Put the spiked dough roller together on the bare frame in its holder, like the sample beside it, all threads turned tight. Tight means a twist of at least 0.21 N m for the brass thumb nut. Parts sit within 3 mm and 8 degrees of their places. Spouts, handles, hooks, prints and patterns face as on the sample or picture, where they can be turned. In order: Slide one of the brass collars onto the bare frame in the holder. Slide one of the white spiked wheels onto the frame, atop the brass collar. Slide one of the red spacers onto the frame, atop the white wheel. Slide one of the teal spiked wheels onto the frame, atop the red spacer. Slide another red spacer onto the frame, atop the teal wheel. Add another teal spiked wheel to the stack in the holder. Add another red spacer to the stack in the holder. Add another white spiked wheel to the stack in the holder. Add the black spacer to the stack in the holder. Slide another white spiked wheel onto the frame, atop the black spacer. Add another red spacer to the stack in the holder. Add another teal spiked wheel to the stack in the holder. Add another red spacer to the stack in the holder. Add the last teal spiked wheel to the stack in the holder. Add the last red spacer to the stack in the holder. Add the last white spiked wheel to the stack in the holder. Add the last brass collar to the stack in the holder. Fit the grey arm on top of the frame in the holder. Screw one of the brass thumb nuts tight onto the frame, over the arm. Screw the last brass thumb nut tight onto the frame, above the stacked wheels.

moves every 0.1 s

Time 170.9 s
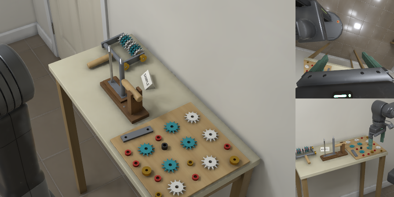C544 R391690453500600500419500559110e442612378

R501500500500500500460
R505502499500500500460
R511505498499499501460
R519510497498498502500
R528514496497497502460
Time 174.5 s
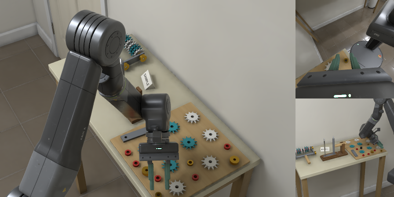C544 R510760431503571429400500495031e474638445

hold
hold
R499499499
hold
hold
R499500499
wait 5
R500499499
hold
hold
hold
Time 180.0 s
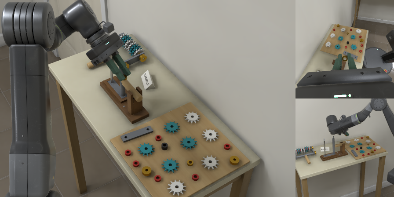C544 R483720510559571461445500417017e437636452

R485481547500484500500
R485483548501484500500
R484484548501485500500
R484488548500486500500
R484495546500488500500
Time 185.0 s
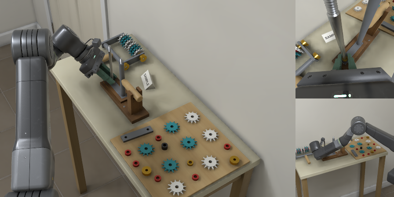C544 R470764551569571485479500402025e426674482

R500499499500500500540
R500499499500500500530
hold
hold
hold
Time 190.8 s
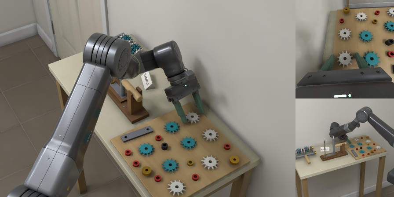C544 R540769509538578450421500439066e475673474

R499499499500500500460
hold
R500499499500500500460
R500499499500500500460
R500501499500500500490
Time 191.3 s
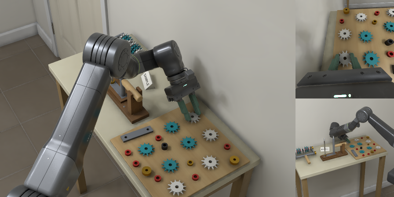C544 R540768509539578450421500439034e475673474

R500501499500500500490
R500500499500500500490
R499494499
R497486500
R490476504500498500500
R482470509500496500500
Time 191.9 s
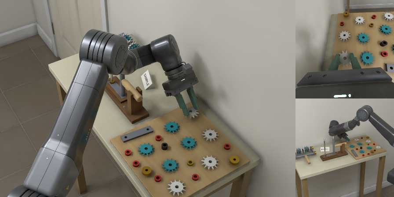C544 R537761511540578451422500437034e473670473

R475466515500494500500
R469465518500492500500
R466465519500490500500
R466466520500489500500
R466467520500489500500
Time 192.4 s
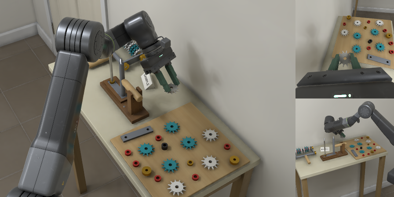C544 R520743521548577459435500424034e460658470

R465467520500488500500
R465468521500487500500
R465468521500487500500
R464469521500488500500
R463469521500488501500
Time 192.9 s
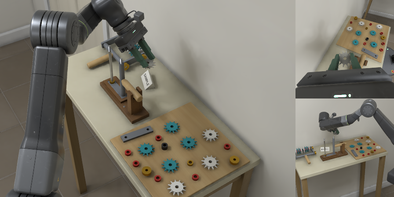C544 R500726533556577471454500411034e446651467

R463471521501487501500
R463473521501488500500
R461476523500489500500
R460482523500490500500
R463492521500492500500
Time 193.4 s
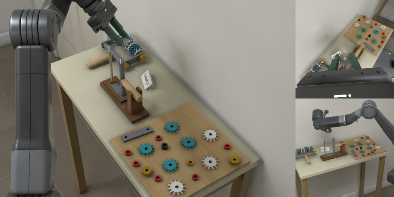C544 R479713546561578483474500403034e434649466

R468501517500494500500
R478511512500496500500
R487516507
R494514502501499500500
R498510500
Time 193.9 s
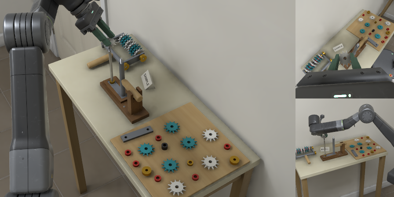C544 R470720551562578487479500402034e428653470

R500505498
hold
hold
R500499499
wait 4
R501499498
hold
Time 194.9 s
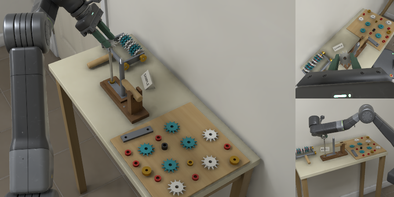C544 R470721551562578487479500402034e428654470

R501498498
hold
hold
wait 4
R500502498
R499505498
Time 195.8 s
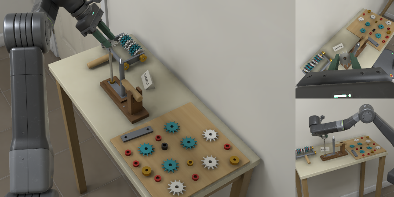C544 R470721551562578487479500402034e429654470

R499509498
R500512499
R500513499
R500515499
R500520498
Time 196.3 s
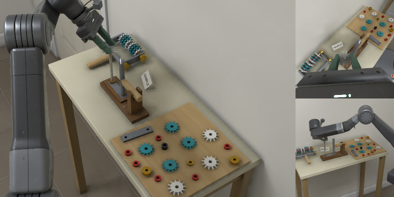C544 R470728551562578487479500402034e428656471

R501527498
R501535499
R500540499
R500542498
R500539498
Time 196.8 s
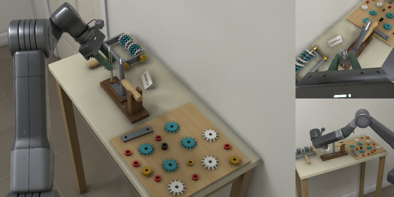C544 R470748551562577487479500402034e428663476

R500533498
R500526499
R500518499
R500511499
R500504498
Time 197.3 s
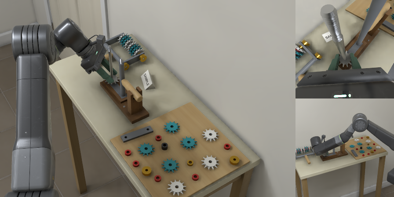C544 R470761551562578487479500402034e428669480

hold
hold
R500499499
R500499499500500500511
hold
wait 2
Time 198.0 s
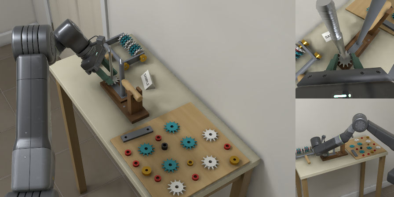C544 R470762551562578487479500402045e428669480

hold
hold
R500498499
R498493499
R493487498
R484481495
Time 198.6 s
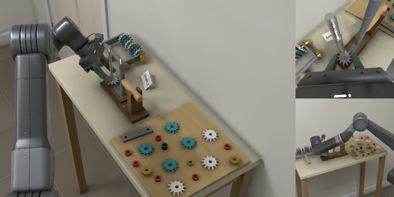C544 R467758551562578487479500402045e427668479

R478478491
R479479483
R485482475
R496484465
R505486457
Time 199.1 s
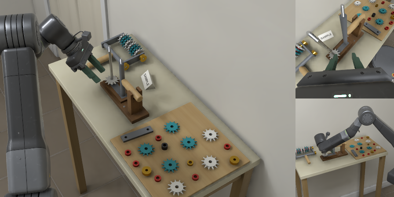C544 R460749538562578488480500402045e423655470

R512490453
R516494452
R519497451
R520499451
R520501451
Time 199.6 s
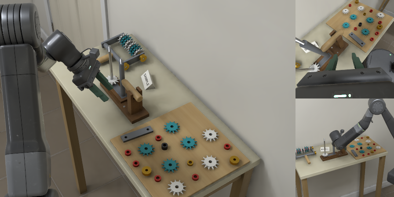C544 R470747512562578488480501402045e428638455

R520504452
R520507452
R519509453
R519511453
R518513454
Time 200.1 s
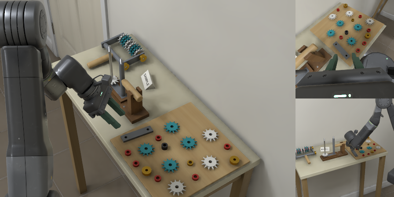C544 R481752487562578487480500402045e434631446

R517514458
R515514463
R511516471
R507516480
R504514489
